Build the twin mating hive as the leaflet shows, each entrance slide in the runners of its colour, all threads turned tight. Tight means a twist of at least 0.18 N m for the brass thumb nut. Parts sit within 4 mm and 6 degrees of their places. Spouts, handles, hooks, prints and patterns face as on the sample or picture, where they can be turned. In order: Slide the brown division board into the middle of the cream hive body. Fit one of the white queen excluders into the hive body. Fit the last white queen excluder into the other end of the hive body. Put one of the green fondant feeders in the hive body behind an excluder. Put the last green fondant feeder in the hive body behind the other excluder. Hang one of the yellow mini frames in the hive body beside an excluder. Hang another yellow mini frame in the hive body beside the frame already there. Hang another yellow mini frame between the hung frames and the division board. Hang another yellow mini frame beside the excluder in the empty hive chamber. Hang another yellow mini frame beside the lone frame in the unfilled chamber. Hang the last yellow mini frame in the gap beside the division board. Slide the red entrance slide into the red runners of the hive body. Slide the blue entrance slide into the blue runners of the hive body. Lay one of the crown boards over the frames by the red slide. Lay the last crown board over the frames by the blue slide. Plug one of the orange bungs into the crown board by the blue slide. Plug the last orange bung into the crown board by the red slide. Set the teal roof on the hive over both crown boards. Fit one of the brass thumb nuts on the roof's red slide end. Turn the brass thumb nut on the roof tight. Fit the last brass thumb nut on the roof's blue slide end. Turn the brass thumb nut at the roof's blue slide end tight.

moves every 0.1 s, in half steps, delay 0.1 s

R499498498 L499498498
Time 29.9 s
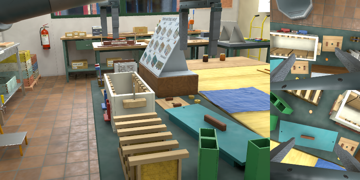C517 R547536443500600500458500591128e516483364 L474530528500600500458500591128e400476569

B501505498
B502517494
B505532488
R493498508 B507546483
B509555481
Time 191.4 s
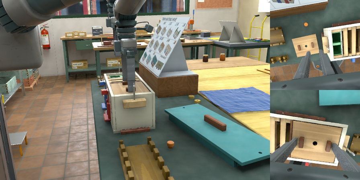C517 R493570471500600500518500402114e505475392 L479553549499600500518500402027e445462623

R500470500 L495476504
R500440497e483466490 L487474520500498500500
R504418489e472456476 L477488539500494500540
R519418461e456470443 L469528555500492500540
R536440431e443500413 L467572559500492500540
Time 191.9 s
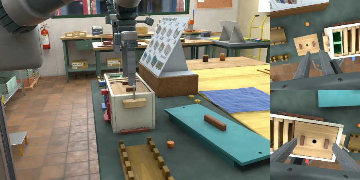C517 R494562471500600500518500402114e502470390 L478550551499600500519500402036e441460625

R554476405e437532398 L471608551500494500540
R563506391500500500460e436554400 L480622537500494500540
R564528388498500501460e441562410 L486628525502496499519
R562538389497500500460e443562420 L489628516
R562546392499500498463e444560432 L490622510
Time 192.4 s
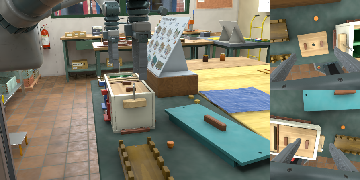C517 R505557452500600501519501402078e488476369 L473571561499600500524500403124e439473633

R560552396 L493612508
R557562403499500498500e457564452 L495586504
R554572408 L497558502
R546588418 L500528500
R540598430 L498512501
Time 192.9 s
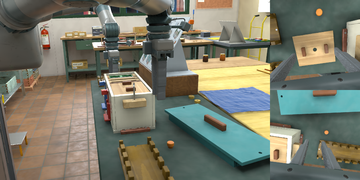C517 R518569430499600501519501402041e477490356 L472593563500600500524500403124e443488633

R527604450
R518602467
R508582484
R502556493
R500528500
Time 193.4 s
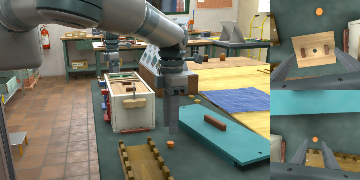C517 R524591419499600500519500402041e475497354 L472595563500600500524500403124e444489633

hold
R497500502
hold
hold
hold
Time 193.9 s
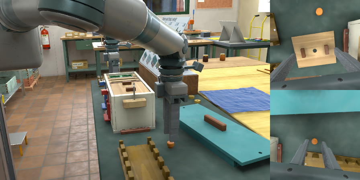C517 R525595419500600500519500402041e476498355 L472595563500600500524500403124e444489633

hold
hold
L497498502
R498496501
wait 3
L497506502
L497514502
L497528502
L498536501499498498500
L497536500
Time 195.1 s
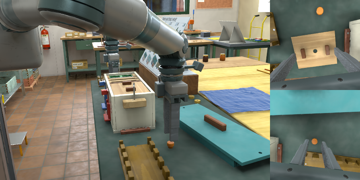C517 R525594419500600500519500402041e476498355 L472598563500600500524500403124e444492633

L497528500e506518495
hold
L498504501
hold
hold
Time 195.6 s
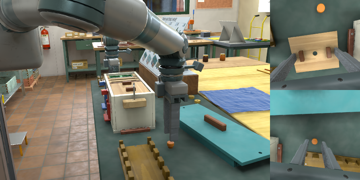C517 R525594419500600500519500402041e476498355 L472602563500600500525500403124e445495633

L497500502500500500470
hold
hold
hold
L498492501
L498478501500500500493
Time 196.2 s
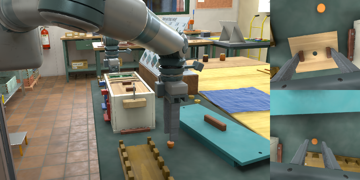C517 R525594419500600500519500402041e476498355 L472602563500600500525500403099e445494633

L498452501500500500504
L497422500
L497394500e481426504
L497374500e474412505
L497364500e470408503
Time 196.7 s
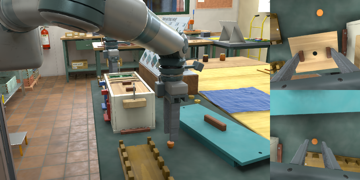C517 R525594419500600500519500402041e476498355 L472588563501600500525500403099e442487634

L500362497e468412501
L505362494e470416497
L512364489e476420488
L521370477498502501500e489426476
L536380461
